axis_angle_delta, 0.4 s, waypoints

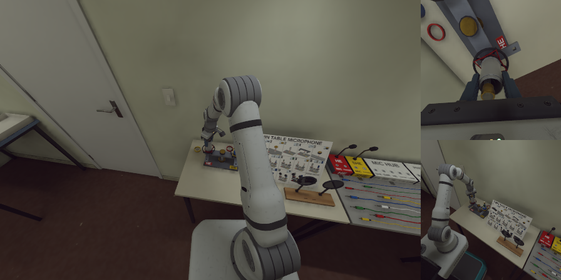R 624 165 179, 6 7 -100, -82 57 -1, 41. Base. Camera 4 150 849, 69 0 -72, 1 -100 0

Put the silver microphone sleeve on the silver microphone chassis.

position: 0.0 0.0 -0.1; rotation: 0.01 0.00 -1.00 26.4; gripper: 5.6
base: 0.0 0.0 0.0
